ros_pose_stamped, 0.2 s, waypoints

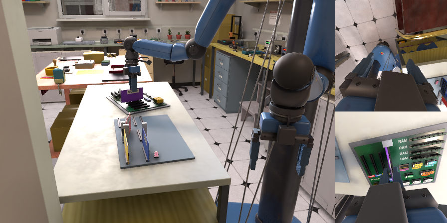R 432 -527 90, 0 0 -100, 12 -99 0, 14. L 354 365 134, 1 1 -100, 81 -59 1, 94. Base. Camera 797 744 477, -37 -85 -37, -92 40 0
right_pose: {position: {x: 0.4321, y: -0.5267, z: 0.0895}, orientation: {x: -0.998, y: -0.061, z: -0.001, w: 0.001}}
right_gripper: {position: 0.0139}
left_pose: {position: {x: 0.3536, y: 0.3646, z: 0.1342}, orientation: {x: -0.891, y: -0.453, z: -0.008, w: 0.000}}
left_gripper: {position: 0.0940}
base: {forward: 0.0000, left: 0.0000, turn_left: 0.000}

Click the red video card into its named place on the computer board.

right_pose: {position: {x: 0.4349, y: -0.5244, z: 0.1072}, orientation: {x: -0.998, y: -0.061, z: 0.000, w: 0.001}}
left_pose: {position: {x: 0.3538, y: 0.3647, z: 0.1341}, orientation: {x: -0.891, y: -0.453, z: -0.008, w: 0.000}}
